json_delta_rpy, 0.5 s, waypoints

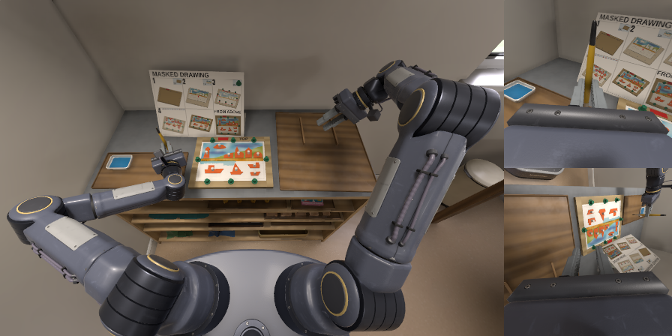R 560 -245 271, -1 64 -77, -1 77 64, 28. L 567 340 149, 91 39 -14, 39 -92 2, 11. Base. Head 0 56. Camera 45 1 767, 56 0 -83, 0 -100 0

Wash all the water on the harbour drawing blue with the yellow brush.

{"right": {"position": {"x": 0.0, "y": 0.2, "z": 0.0}}, "left": {"position": {"x": 3.8, "y": 115.1, "z": -0.7}, "rotation": {"roll": 1.1, "pitch": 0.1, "yaw": 12.1}, "grip": 0.00}, "head": {"pan": 0.1, "tilt": 0.0}}
